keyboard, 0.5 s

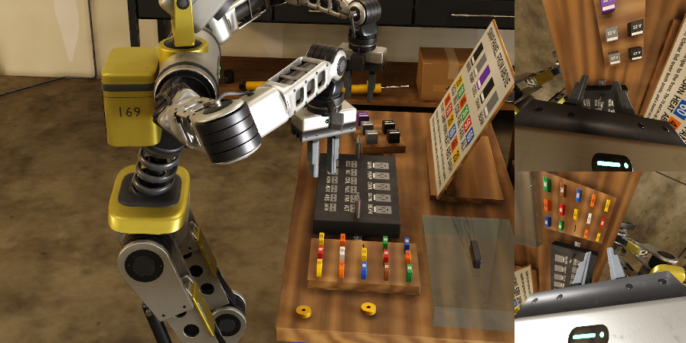R 119 709 1395, 1 100 0, -92 1 -39, 26. L 244 760 1885, -1 100 0, 94 1 -35, 43. Base. Camera 913, 0 46 89, 100 0 0

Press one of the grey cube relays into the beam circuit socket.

R> a3 f48 s56 e26 L> d32 f68 w13 q22
